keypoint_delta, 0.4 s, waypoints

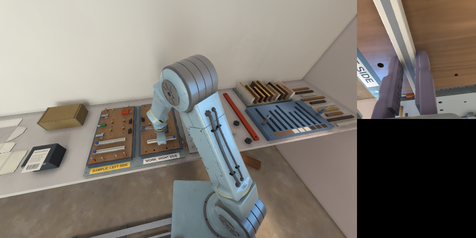R -96 612 382, -1 100 1, -19 -1 98, 14. Base. Head 2 49. Camera 656, 0 76 65, 100 0 0

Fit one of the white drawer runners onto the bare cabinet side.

R500501499497500513503500484 E500500
